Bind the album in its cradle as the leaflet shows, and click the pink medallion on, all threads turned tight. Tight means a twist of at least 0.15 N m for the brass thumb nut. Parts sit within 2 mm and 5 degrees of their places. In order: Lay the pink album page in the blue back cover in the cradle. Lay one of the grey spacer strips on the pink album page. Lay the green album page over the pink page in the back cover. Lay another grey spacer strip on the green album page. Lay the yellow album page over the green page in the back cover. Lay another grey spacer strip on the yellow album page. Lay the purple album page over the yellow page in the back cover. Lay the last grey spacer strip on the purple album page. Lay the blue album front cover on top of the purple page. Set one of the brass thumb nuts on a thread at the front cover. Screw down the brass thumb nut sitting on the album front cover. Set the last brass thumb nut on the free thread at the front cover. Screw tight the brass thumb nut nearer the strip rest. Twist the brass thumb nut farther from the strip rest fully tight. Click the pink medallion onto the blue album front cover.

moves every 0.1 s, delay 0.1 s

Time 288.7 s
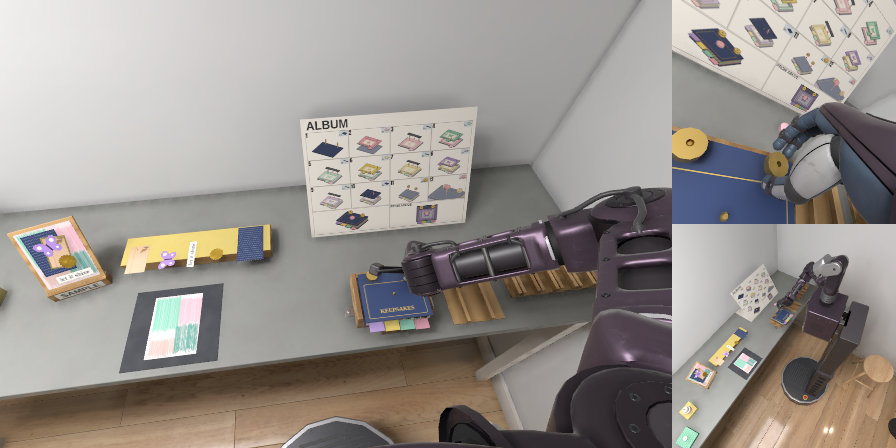C554 R539660335500600500529500596027t513519604i520559605m506559605r492533554l482533549e585575300

R499500499500449499500
R500499498500442499500
R500499499499441500500r500500501
R499499499499441501500
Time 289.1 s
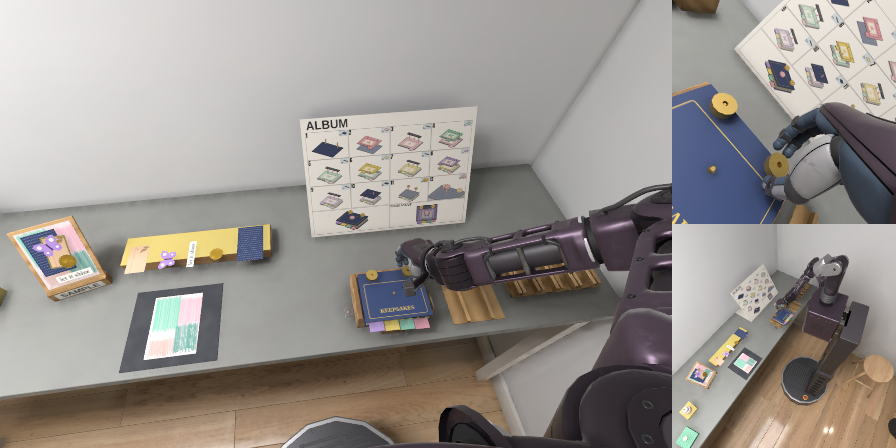C554 R539660335501600500459500591028t513519604i520559605m506559605r492533555l482533550e591569297

R498499500500441501500
R498499500500441501500e482488520
R499499500500441500500e480499518
R500499499500441499500e481513514
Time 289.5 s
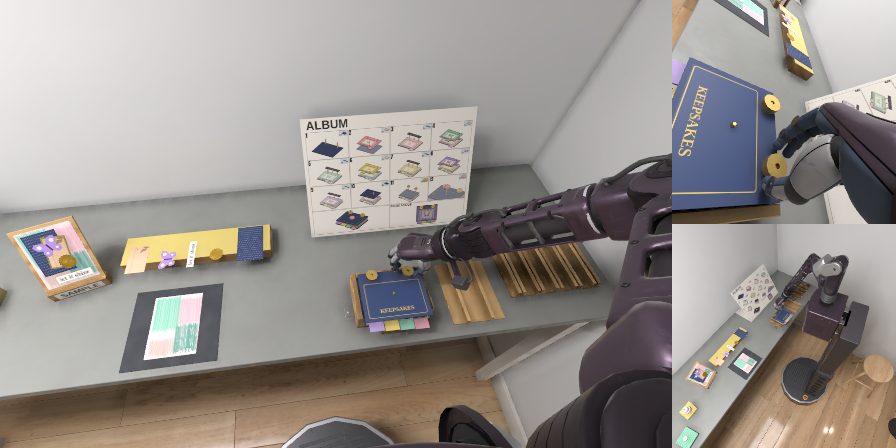C554 R539660335499600501405499530028t513519604i520559605m506559605r492533556l482533550e589562301

R501500498499442499500
R501500498499443499500
R499500499500442500500t500505500i500495500m500495500
R498499500500442500500
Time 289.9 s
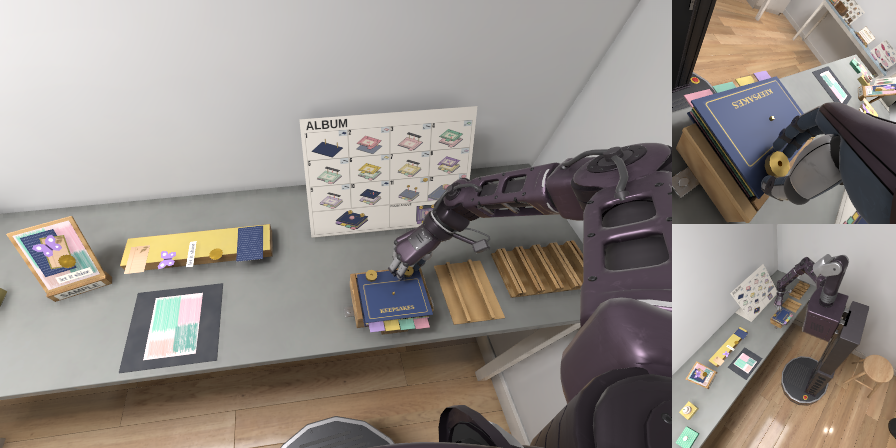C554 R539660335500600500414500449028t513519604i520559605m506559605r492533556l482533550e579567308

R498499499499454499500i500495500m500495500
R498499499500476499500t500501500i500499500m500499500
R499500498500506500500t500505499i499498499m500498499r500500499
R500501498500534500500t501509497i499496498m500497498r500500498l500500498
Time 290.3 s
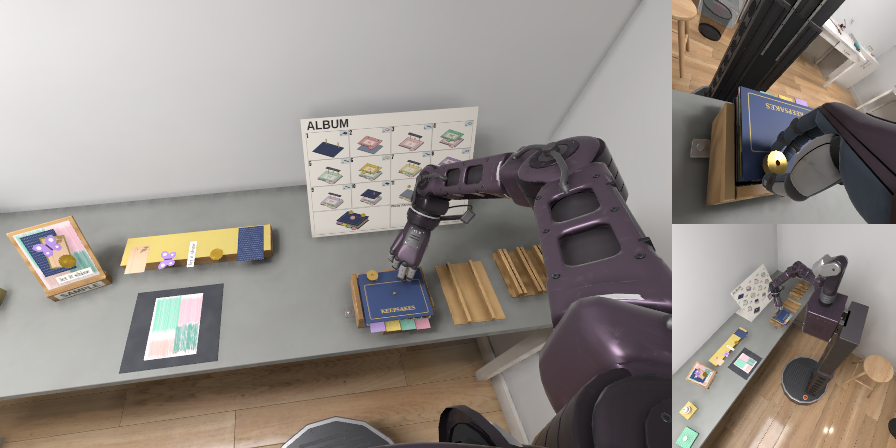C554 R540660335500600500450500413020t513522605i520555606m506555605r492533556l482533550e567570314

R500501498500552500500t501512497i499495498m499496498r500500497l501500498
R499500499501559500500
R498499499501559500500i499495499m500495499r500500497l501501498
R498499499500559500500t503510497i499494499
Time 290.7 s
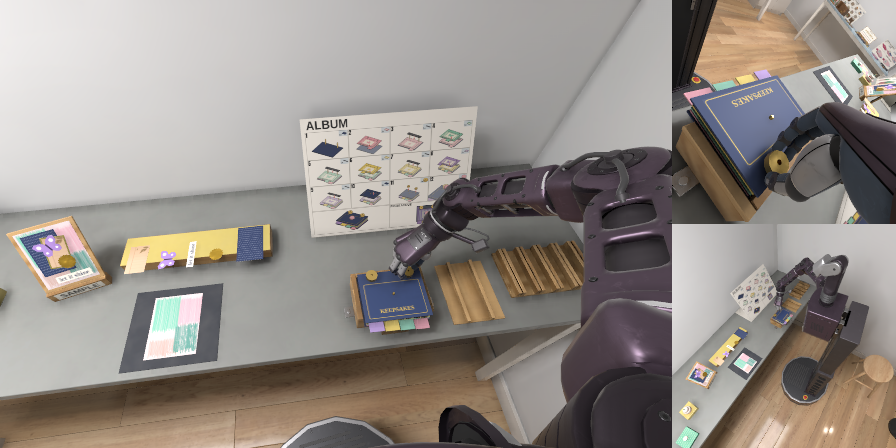C554 R539660335501600500403501477018t511524604i520555605m505554604r492533553l483533548e583567305

R498499499500559501500r500500498l500500498
R498499499500559501500t503511497r500500498l500500498
R498499500501560501500
R498499500501559501500r500500498l500500498e506501494
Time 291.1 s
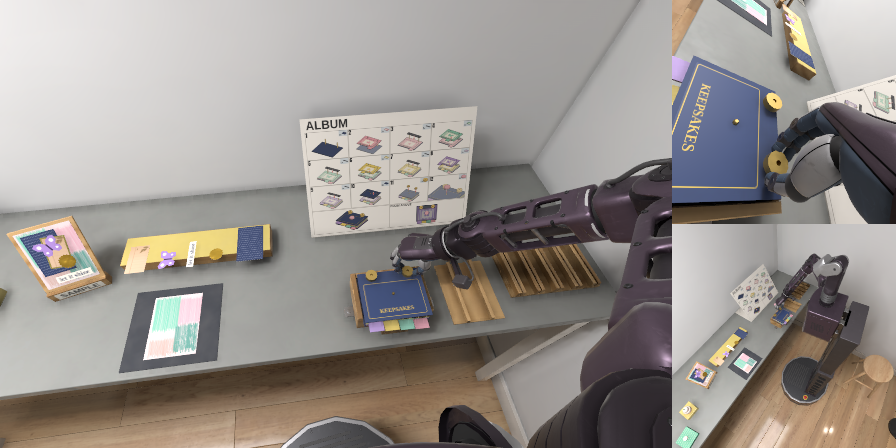C554 R539660335500600500412500548018t512524604i520554605m506553605r492533550l482533545e589563301

R498499500500559500500e507517488
R499500499499559499500
R500500498499559499500t504512497i500496499m499497499r499501499l500501499
R499500499500559499500e481522510
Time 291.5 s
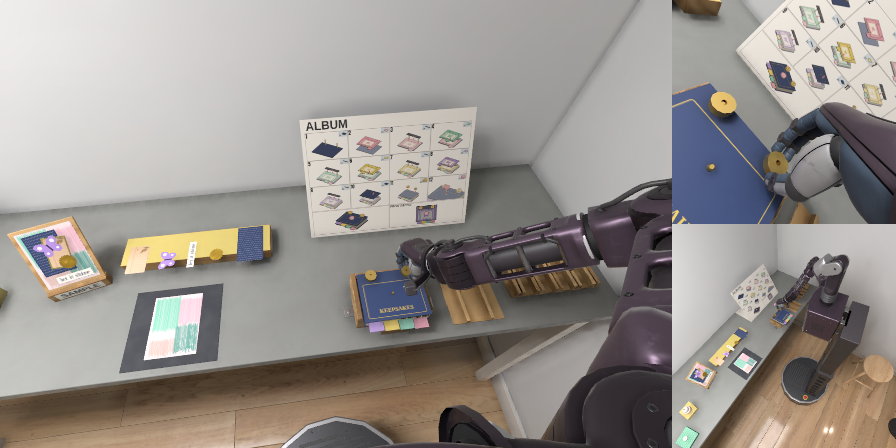C554 R539661336500600500477500597018t512523604i520554605m506553605r492533549l482533544e591568298

R499499499501547499500t502506499i500498499m500498499
R499499499501524499500t499500500i499500500m501500500r501499501l500499500
Rt499497500i499502500m501502500
R499499499500501500500t500496500i499504500m500504500
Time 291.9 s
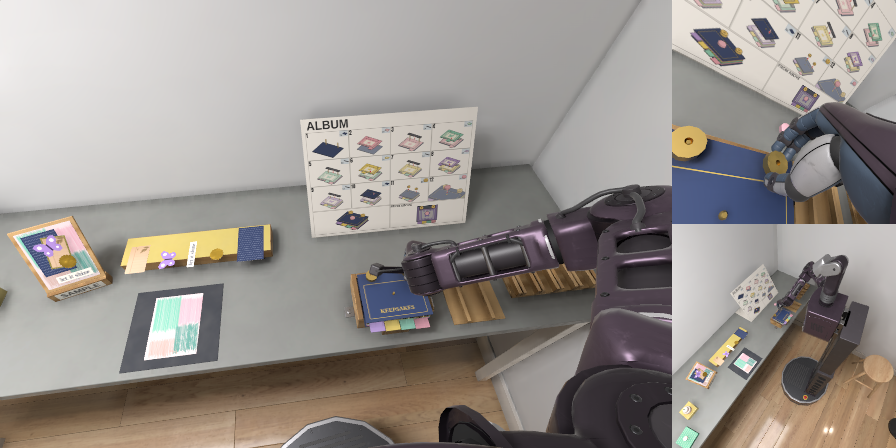C554 R540660335500600500530500596019t512522604i520555605m506554605r492533549l482534544e585575301

hold
Rm500504500l500500501
Rr499500503l500500503
Ri501501500l501499503
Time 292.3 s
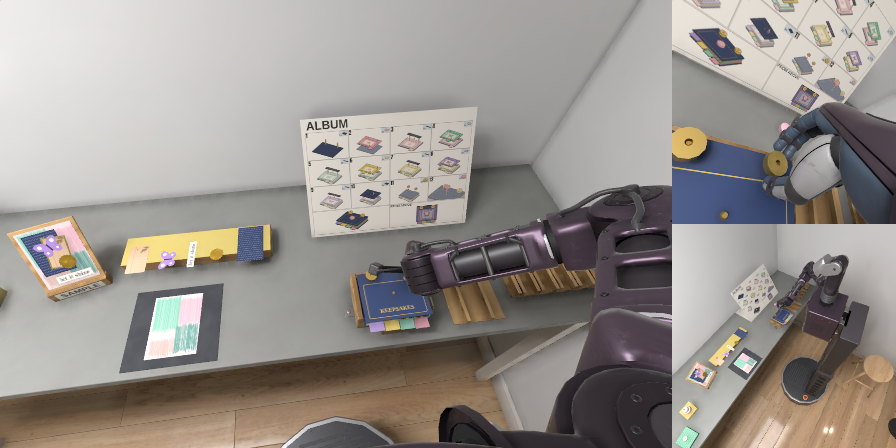C554 R539660335500600500530500595027t512519604i519558605m506558605r493533549l482533544e585575301

Rt501500500l500500504
Rr500501503
Rr500501503l500500502
hold
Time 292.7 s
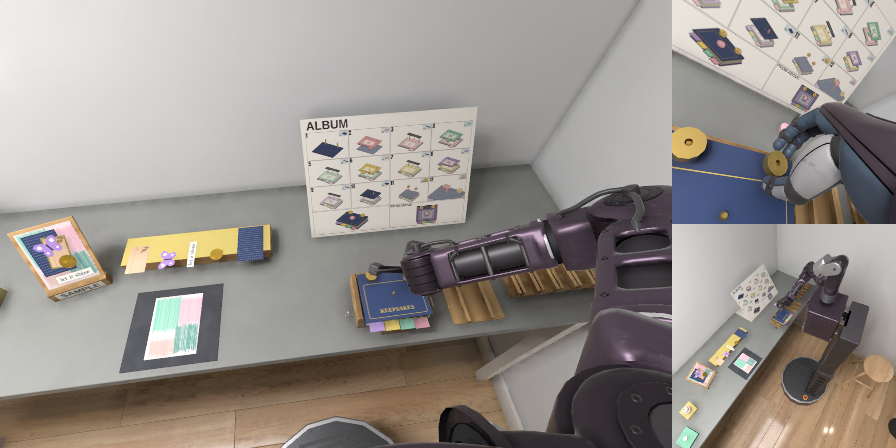C554 R539660335500600500530500595028t512519604i520559605m506559605r492533553l482533548e585575301

Rl500500502
R500500500500488500500r500500501l500500501
R500500500500466500500e516487491
R500500499500449500500
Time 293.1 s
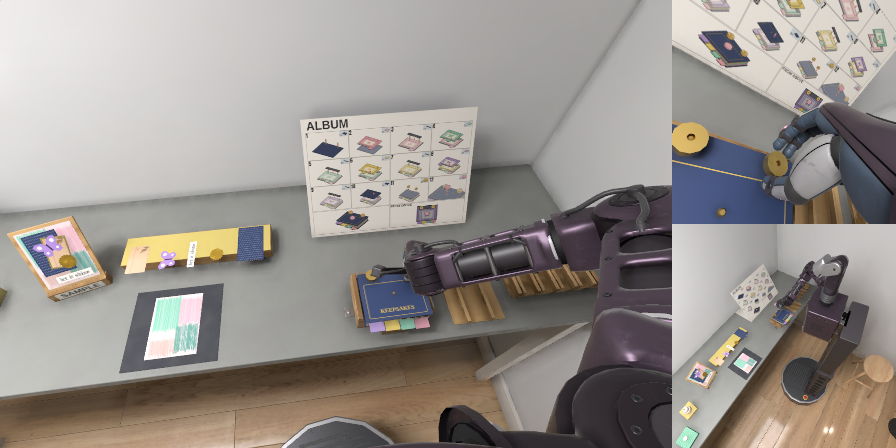C554 R540660335500600500518500598028t513519604i520559605m506559605r492534555l482533550e586574300

R500499498500442501500
R499499498500441501500
R498499499500441500500
R497499500501441500500
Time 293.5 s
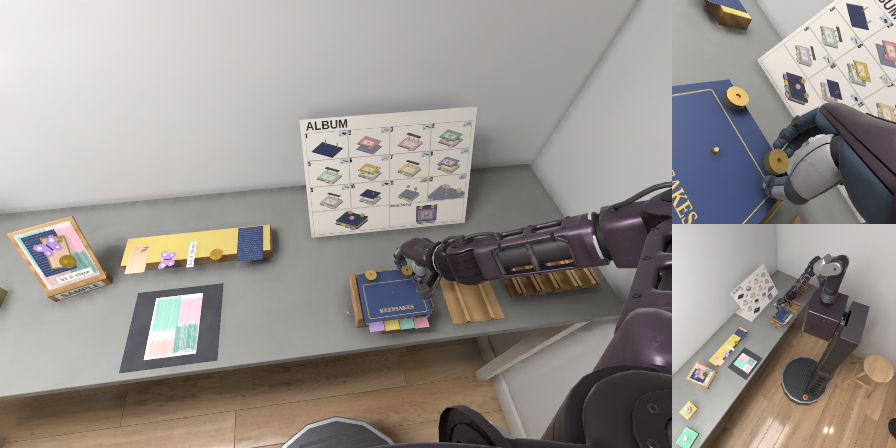C554 R539661335500600500441500581028t513519604i520559605m506559605r492534555l482532550e592567296

R498498501500441501500
R499498500500442501500e480498519
R499499499500442500500e481511514
R500501498499442499500e479520511
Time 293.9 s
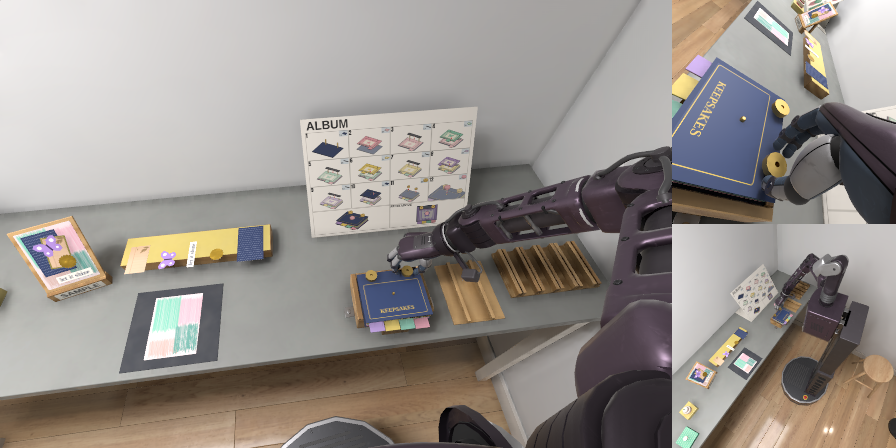C554 R539660335499600501400499509028t513519604i520559605m506559605r492534555l482532550e587562303

R501500498499443498500
R500500498500442499500t500504500i500496500m500495500
R498499499500442500500
R498499499499454500500t500504500i500496500
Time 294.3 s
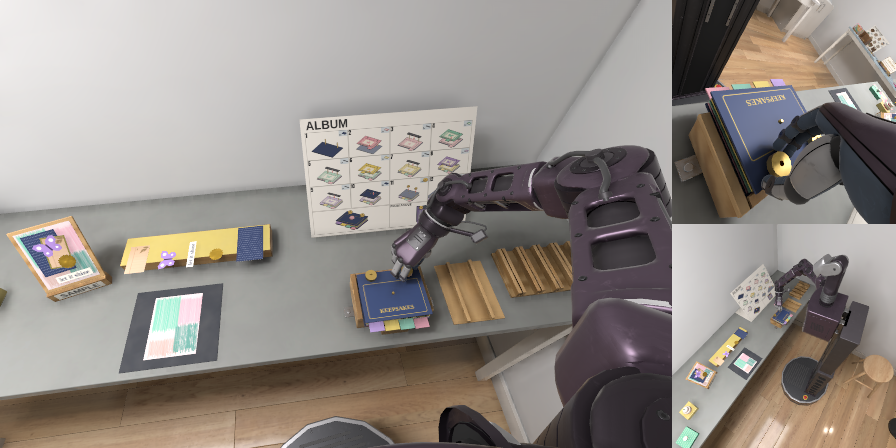C554 R540660335500600501427500432024t513521604i520558605m506558605r492534555l482532550e576569309

R499499499499477499500t500504500i500496500m500502500
R499499498500506500500t500501500i499500500m500499500
R499500498500534500500t500506499i499498500m499496499r500500499l501501499
R499500498500552500500t500507498i499498499r500500497l501500498
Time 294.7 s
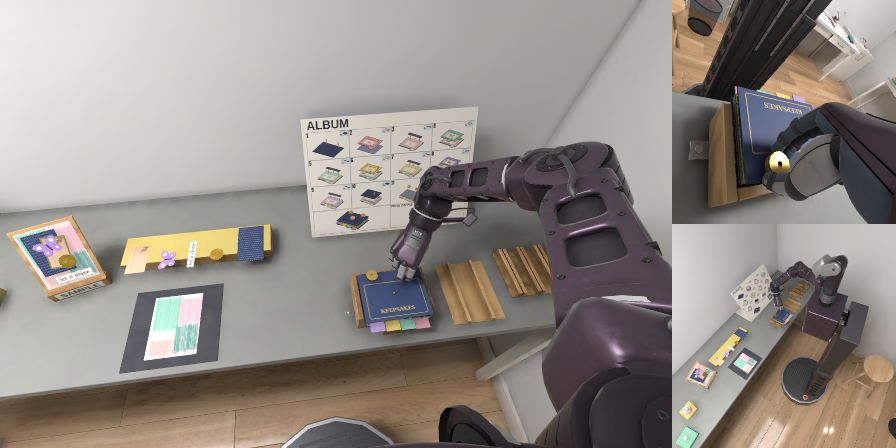C554 R540660335500600500441500420020t513523605i520555605m506557605r492534555l482532550e569571313

R499500499500558500500t501506498
R499499499500559500500t501506498l500500498
R499499500500559500500t502507498i500497499m500495498r500500498l500500498
R499499500501560500500t501508498i500496499r500500498
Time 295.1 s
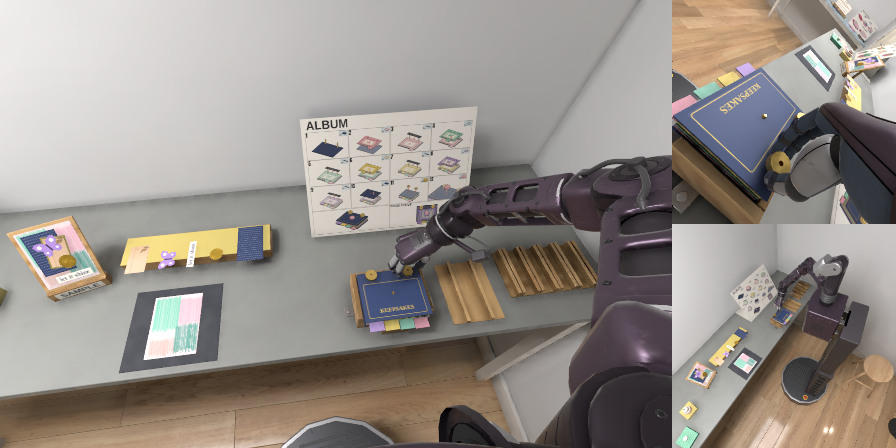C554 R539660335500600500401500488019t512524604i520554605m505556605r492534553l482533547e583568305

R499499500501559501500t501509498m500494498r500500498l501501498
R498498500501559501500r500500498
R499499500500558501500t501510498i499495499m500493498r500500498l500501498e505500495
R499499501500559500500t501511497r500500498l500500498e507515489
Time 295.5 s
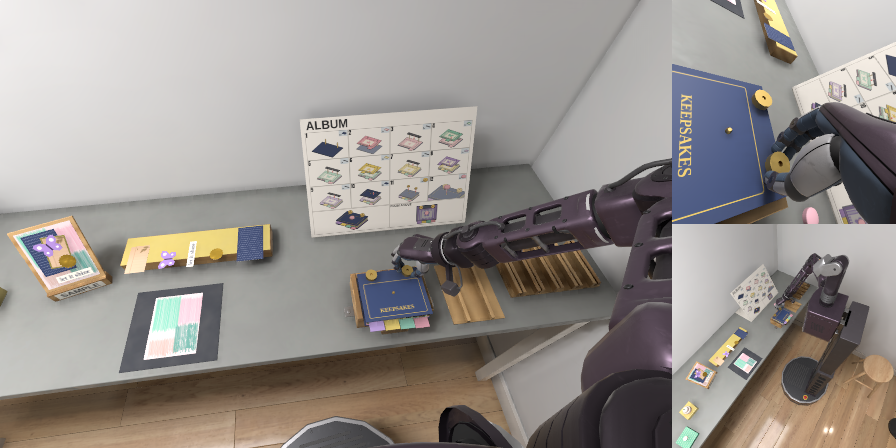C554 R539660335499600500425499566018t513524604i520553605m505555605r492534550l483534545e590563300

R501500500500558499500t501512497r500501498
R501499499500558499500l500501499
R500499500500558499500
R500499499500545499500t500505499i500498500m500497499l500501500
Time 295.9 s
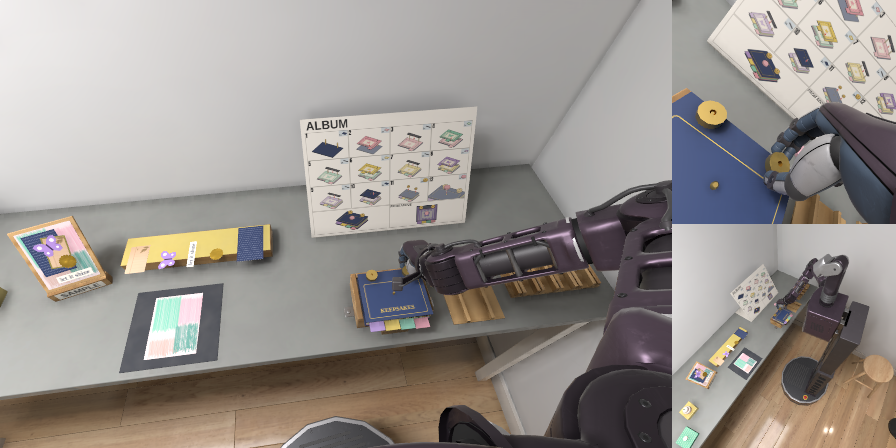C554 R539660335499600500500500600017t513524604i520553605m505555606r492534548l482534543e590570298

R500499499501523499500t500499500i500499500m500499500r500499501l500499500
Rt500498500i500502500m500502500
Rt500496500i500504500m500504500
hold
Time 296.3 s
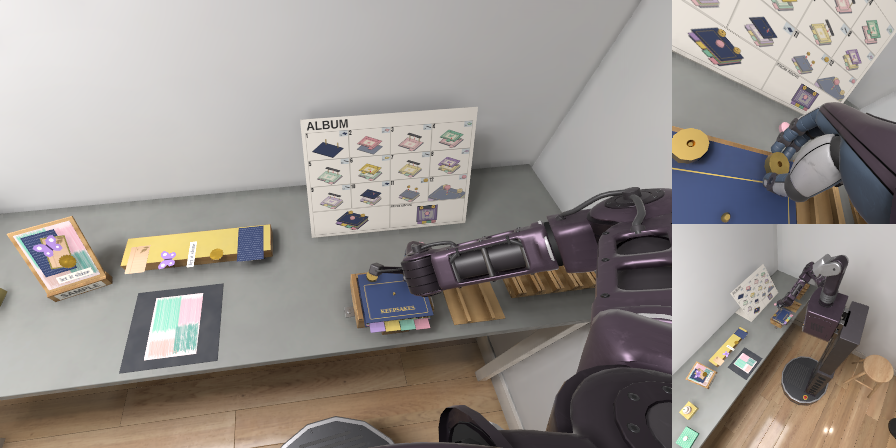C554 R539660335500600500530500595022t513521604i520555605m506557606r492533549l482534543e585575300

hold
Ri500502500r500500501l500500501
Rr500500503l500500503
Ri500502500l500499504
hold
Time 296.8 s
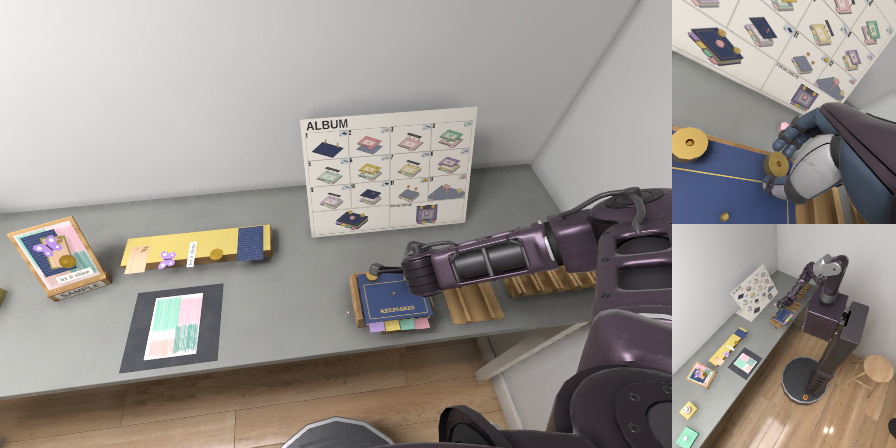C554 R539660335500600500530500595027t512520604i520558605m506559606r492533550l482533545e585575300

Rr500500502
Rl501500501
Rr500500502l501500501
R499499500500488500500r499500503l500500501e505492499
R499499500499466500500r500500502l500500502
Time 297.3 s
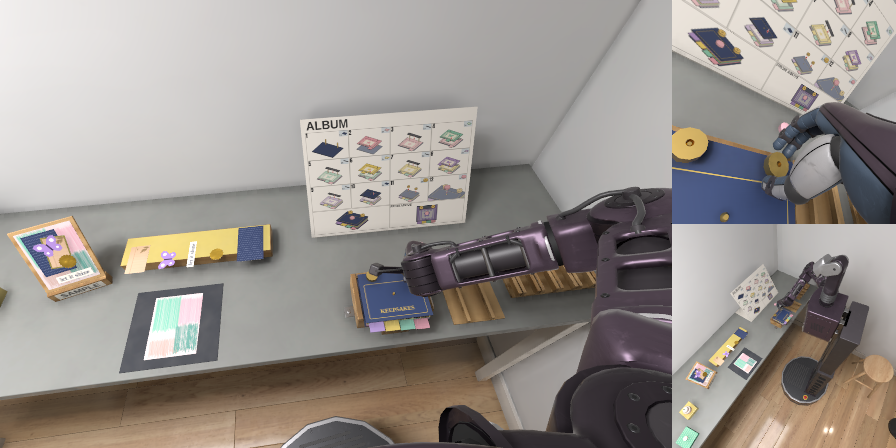C554 R539660335500600500529500596028t512519604i520560605m506559606r492533554l482533548e585575300

R500500499499449500500
R500500498500442500500
R500499498500441500500
R499499499500441500500
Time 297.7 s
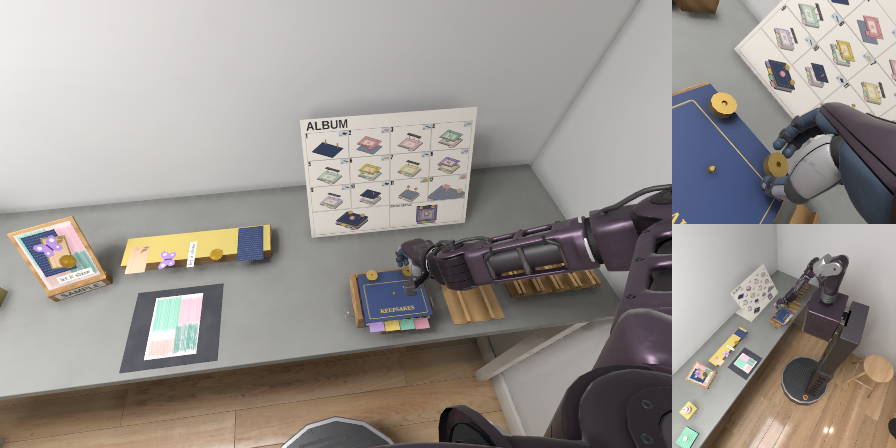C554 R539660335500600500459500591028t513519604i520560605m506559606r492533555l482533550e591569297

R498499500500441501500
R498499500500441501500e483489519
R499499500500442501500e482500516
R500500498500442500500e483513511
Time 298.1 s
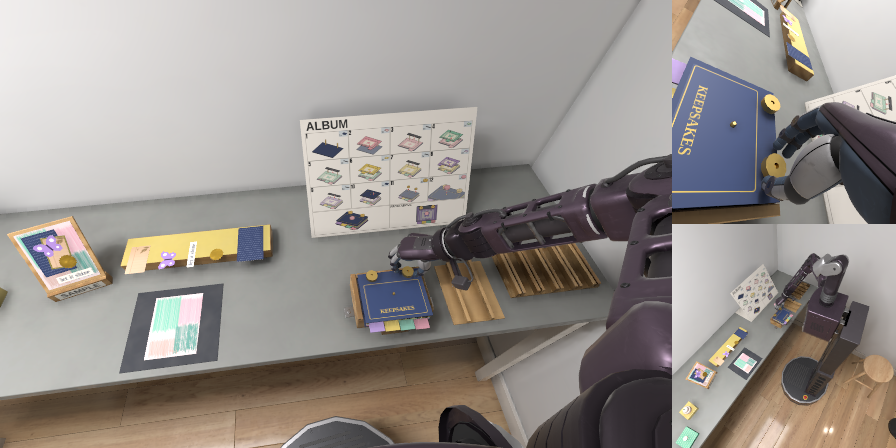C554 R539660335500600501405499530028t513519604i520560605m506559606r492533555l482533550e589563301

R500500498499442499500
R501500498499443499500
R499499499500442499500t500505500i500495500m500494499
R498499498500441500500
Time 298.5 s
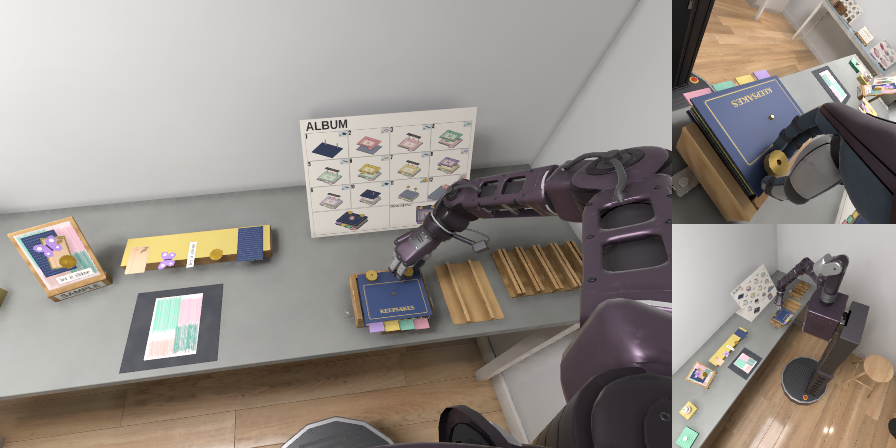C554 R540661335500600500420500440026t513520604i520559605m506559606r492533555l482533550e575569310

R498499499499455500500t500505500i500495500m500494500
R498499499499477500500t500501500i500499500m500499500
R499500498500506500500t500505499i499498499m500498499
R500500498500534500500t501509497i499495498m500497498r500500498l500500498
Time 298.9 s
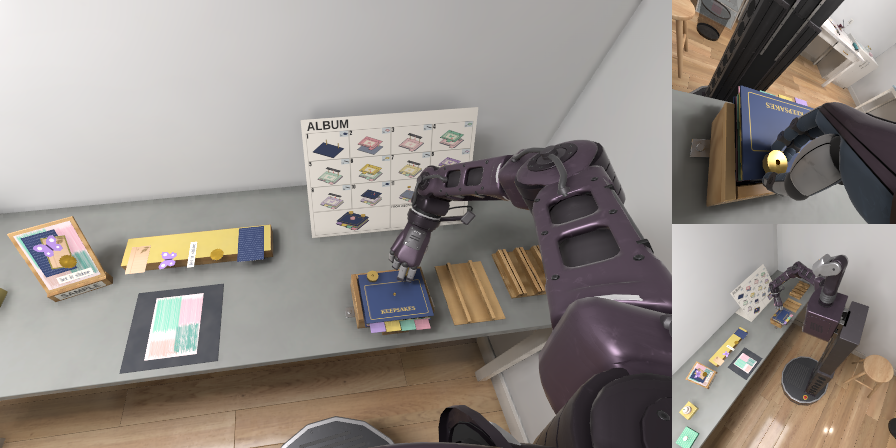C554 R540660335500600500450499414020t513523605i520556606m506555606r492533555l482533550e567571314

R500500498500551500500t501511497i499494498m500496498l501500498
R499500498500558500500i499495499r500500497
R498499498500559500500t503511497i499494499m499494498l501500498
R498499499500559500500r500500498
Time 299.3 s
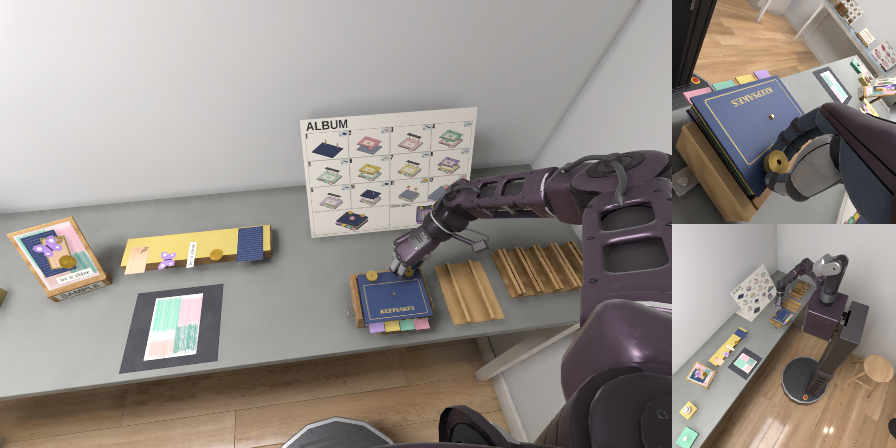C554 R539661335500600500405500467018t511524604i520555605m506554605r492533553l483533548e579569307

R498499499500560500500m499495499r500500498l500500498
R498499499500560500500
R498499499500559501500r499500498l500500498
R498499500501559501500e506502494
